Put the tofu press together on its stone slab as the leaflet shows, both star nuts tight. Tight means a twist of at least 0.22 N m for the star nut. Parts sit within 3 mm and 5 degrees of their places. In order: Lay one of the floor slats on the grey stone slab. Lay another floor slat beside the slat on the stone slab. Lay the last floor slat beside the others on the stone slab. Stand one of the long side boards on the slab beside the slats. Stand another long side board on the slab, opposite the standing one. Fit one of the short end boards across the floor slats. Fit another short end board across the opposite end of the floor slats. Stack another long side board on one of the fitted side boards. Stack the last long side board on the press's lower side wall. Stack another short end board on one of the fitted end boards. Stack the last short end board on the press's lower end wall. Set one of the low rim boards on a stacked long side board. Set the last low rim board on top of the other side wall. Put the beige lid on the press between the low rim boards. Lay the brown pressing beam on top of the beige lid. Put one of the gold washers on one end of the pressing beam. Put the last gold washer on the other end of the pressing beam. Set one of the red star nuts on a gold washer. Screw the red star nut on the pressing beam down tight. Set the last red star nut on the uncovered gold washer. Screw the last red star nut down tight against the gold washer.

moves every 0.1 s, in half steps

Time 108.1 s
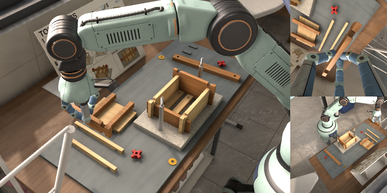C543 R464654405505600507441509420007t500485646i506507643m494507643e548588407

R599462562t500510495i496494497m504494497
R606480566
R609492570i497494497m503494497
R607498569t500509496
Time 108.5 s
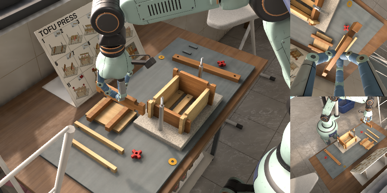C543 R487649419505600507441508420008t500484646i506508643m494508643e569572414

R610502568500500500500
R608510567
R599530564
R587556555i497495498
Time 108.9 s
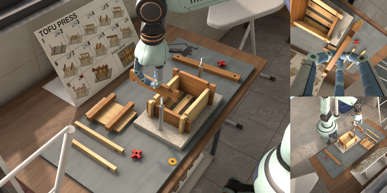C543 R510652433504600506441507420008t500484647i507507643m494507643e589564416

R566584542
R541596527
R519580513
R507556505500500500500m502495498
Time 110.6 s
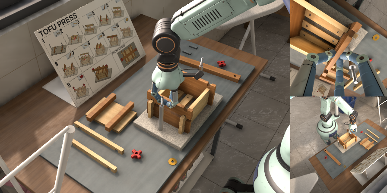C543 R521678440508599507441510420008t500484647i507507644m494507643e585566418

R500510500
R500510500
R500510500t500509496i498495498
R500508500
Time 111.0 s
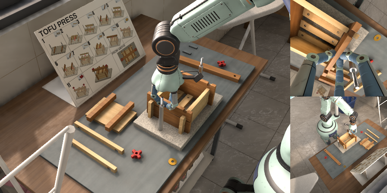C543 R521680440508599506441510420008t500484647i507507644m494507643e584566419

R500506500
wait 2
Rt500506498i499497499m501497499
Rt500502500i500499500m500499500
Rt500499500i501501500m499501500
Rt500497499i503502500m497502500
Rt500495499i505502500m495502500
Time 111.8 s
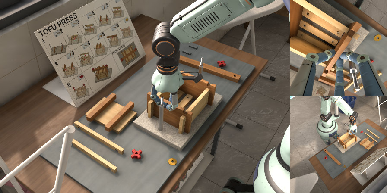C543 R521680440508599507441510420012t500482647i508509644m492509644e583567419

Rt500493499i510503502m490503502
Rt500496500i509502502m490502502
Ri507502502m492502502
R500494500i504501501
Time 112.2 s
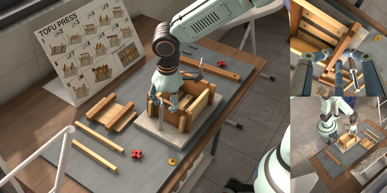C543 R521680440508599507441510420027t500476647i517511645m482511645e583567419

R500476500m498501501
R497452497i502500501
R489428483m499500501
R475414468
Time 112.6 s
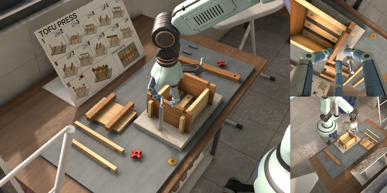C543 R520670438508599507441510420031t500476647i520512646m480512646e588565417

R458426445499500502500
R439444426
R423468416
R410488416
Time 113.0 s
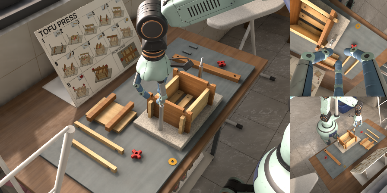C543 R507657424507599507441510420031t500476647i520512647m480512647e584566415

R404500429
R394506440499502502500
R390518458
R389534472
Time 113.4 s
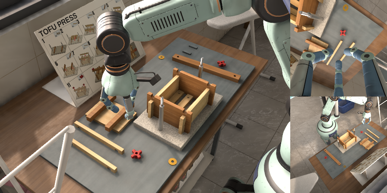C543 R485658411507599507440510421031t500476647i520512647m480512647e564575412

R395556485
R407574493
R422594499499502504500
R442606501
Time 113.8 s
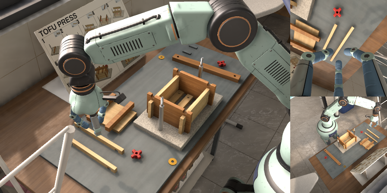C543 R465673409508599507440510421031t500476647i520512647m480512647e544592409

R465610503
R480606502
R491580501
R497552501
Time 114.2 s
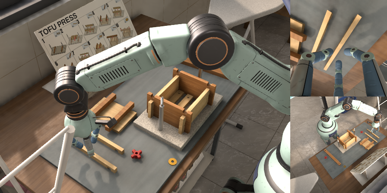C543 R459694409507600506439509421031t500476647i520512647m480512647e536602409

R499526502
hold
hold
R500502500
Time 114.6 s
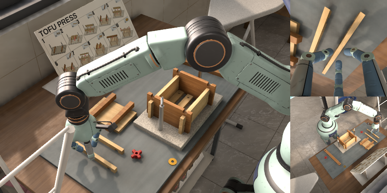C543 R459698409506600506439509421031t500476647i520512647m480512647e535603409

R500512500502500501500
R502522501
R502524501
R500518500
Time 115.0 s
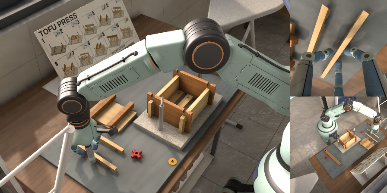C543 R459702409506600507439509421031t500476647i520512647m480512647e534604409

R500510500
R500504500
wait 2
Rt500505500i495498500m505497500
hold
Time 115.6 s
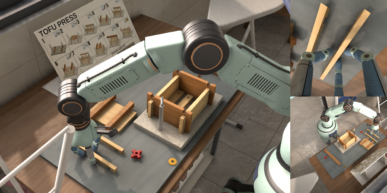C543 R459703409506600507439509421029t500477647i520511647m481511647e534605409

Rt500505500i495497500m505497500
Rt500505500i496497500m504497500
Rt500507497i492495496m509495496
Rt500516492i481489488m520488488
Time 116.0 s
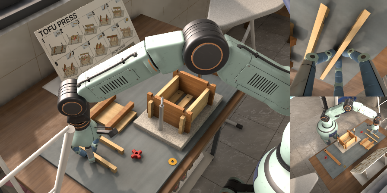C543 R459703409506600507439509421017t500483647i514508647m487508647e534605409

R500496500t500521487i475485481m525485481
R500478500500504500500t500518490i482487487m518487486
R502452501500510500500t500517491i486488490m513488490
R507420509500524500500i487489491
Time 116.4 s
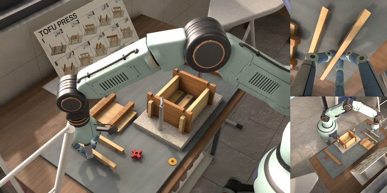C543 R459698409506600507436509423007t500485645i506507643m495507643e536603409

R519396519500538500500t500516492m513489490
R539392541500550500500i488489491m512489490
R560412559500556500500t500515493i489490492m511489492
R577438577500560500500i490490492m511490492
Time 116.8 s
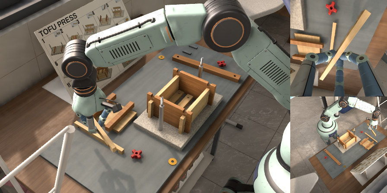C543 R468676417507600505414509450007t500484646i506507643m494507643e546590413

R588466588500564500500t500514493i490491493m510490492
R593484591500566500500t500513493i491491493m509491493
R595492592501568498500t500512494i492492495m508492494
R597496593499566497500i493492495
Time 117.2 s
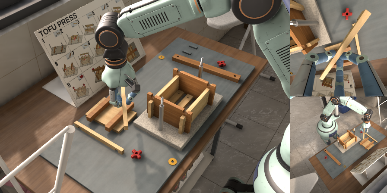C543 R488671436508600501400508497007t500484646i506507643m494507643e562578421

R596496595501564498500m507492495
R594494594501562498500t500511495i494493495
R593496591500556500500i494493496m506493495
R588500583500548500500t500510495
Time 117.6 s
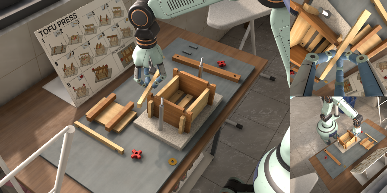C543 R509671456507600496410508542007t500484646i506507643m494507644e575571426

R575502570503538499500i495494496m505493496
R548510546503524499500
R522518522501510498500t500510496i496494497
R506514508
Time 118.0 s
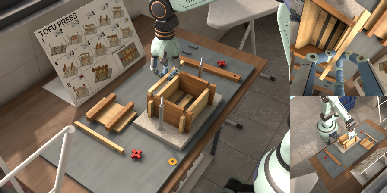C543 R520673466507600495420508559007t500484646i506507643m494507644e580570427

hold
R500500500m504494497
Rt500509496i497495498
Rt500508496i498495498m502495498
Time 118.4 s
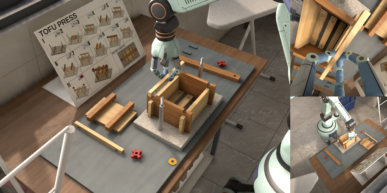C543 R520673467507600495420508559008t500484647i506507643m494507644e579570428

R500504500t500507496i499496498
R500510500498500499500t500507497i499496499m501496499
R502512501496500499500
R501510503t500509496i496494497m504494497
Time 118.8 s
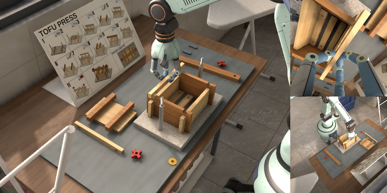C543 R520675467508600494420510559008t500483647i507507644m494507644e579571429

R500508500
R501510498i497495497
R500510500t500508496i498495498m503495497
R500510500i498496498
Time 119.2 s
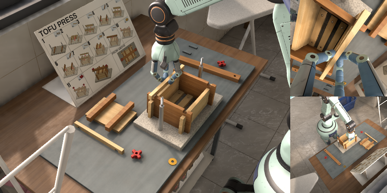C543 R520677467508600494420510559008t500484647i507507643m494507644e578571429

R500510500m502496498
R500508500t500509496i497495497m503495497
R500508500t500510496i495494497m505494497
R500510500t500510495i495494496m505493496
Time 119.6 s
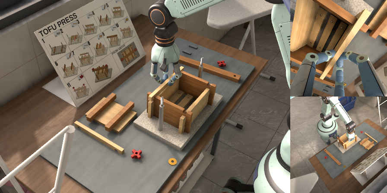C543 R520679467508600494420510559008t500484646i507507643m494507644e577572430

R500510500t500511495m506493496
Rt500510495m505494496
Ri496494497
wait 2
Rt500505498i498497498m502497498
Rt500500501i499500500m500500501
Rt500498500i502501500m498501500
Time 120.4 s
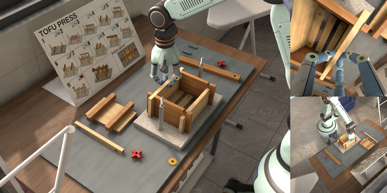C543 R520680467508600494420510559010t500482647i507508644m493508644e576572430

Rt500496499i504502500m496502500
Rt500494499i508503501m491504500
Rt500494500i510503502m489504502
Rt500498500i508502502
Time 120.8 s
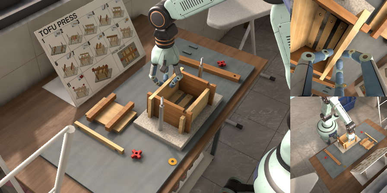C543 R520680467508600494420510559025t500476646i515510645m484511645e576572430

Ri506501502m494501502
R498492499t500501500
R496476499500502500500i502501501
R476470496500512500500
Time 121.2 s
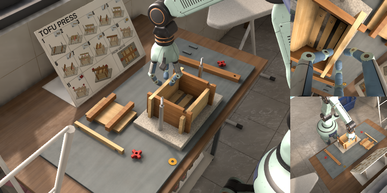C543 R520677467507600494421510561030t500477646i519511646m480512646e577571429

R442478491500526500500
R408492483500542500500
R388502474500558500500
R380506461500570500500
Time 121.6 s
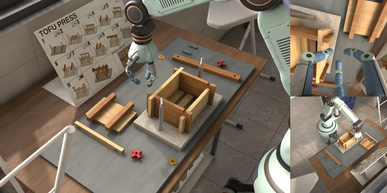C543 R499675462506600492448510585030t500477646i519512646m480512646e568577431

R383506447499576502500
R396506434499578502500
R409506420499578502500
R420514407501576503500
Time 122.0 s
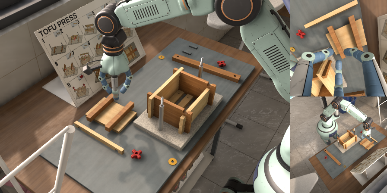C543 R477677447501600491503509600030t500477646i520512646m480512646e555585429

R430528397501576503500
R445550407499570502500
R458576424499564502500
R475586451499550502500
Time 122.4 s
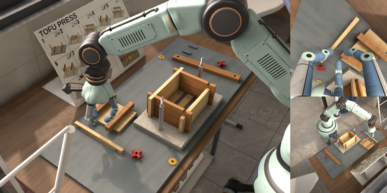C543 R465689429497600492551508586030t500477646i520512646m480512646e547591422

R491570478499530502500
R500546494499516502500
R500518500
hold
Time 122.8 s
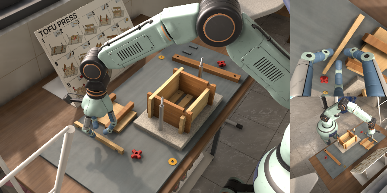C543 R465697427495600493559509580030t500477646i520512646m480512646e544595422

hold
hold
R503514499
R504526499501500498500
R504526499
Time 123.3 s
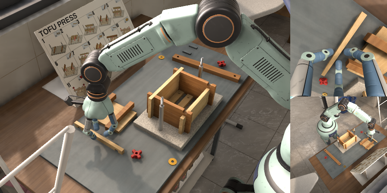C543 R465700427496600493559508580030t500477646i520512646m480512646e543596422

R502518501
R500510500
hold
hold
